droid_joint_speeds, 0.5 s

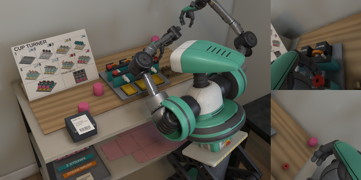R joints 152 72 -90 91 -87 95 -161, 524 -393 272, 0 0 -100, 100 1 0, 35, tips 15 22 125, 24 72 126, 6 72 125, -10 40 66, -21 39 59. L joints 138 -7 -94 74 81 -95 97, 538 -150 136, 4 -1 -100, -95 -31 -4, 20, tips 15 -27 125, 23 -62 126, 6 -62 125, -10 -43 56, -22 -41 51. Torso joints 110. Base. Camera -505 975 1064, 58 -54 -61, -68 -73 -1

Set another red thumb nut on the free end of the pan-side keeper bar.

[0.00, 0.00, 0.00, 0.00, 0.00, 0.00, 0.00, 0.58, 0.000, -0.008, 0.000, 0.000, 0.008, 0.000, 0.000, 0.009, 0.000, 0.000, 0.000, 0.000, 0.000, 0.000, 0.000, -0.02, 0.00, -0.01, 0.01, -0.01, 0.01, 0.02, 0.95, -0.002, 0.007, 0.001, 0.002, -0.003, 0.002, 0.001, -0.005, 0.003, 0.000, 0.000, 0.000, 0.000, 0.000, 0.000, 0.000, 0.000, 0.000, 0.000]
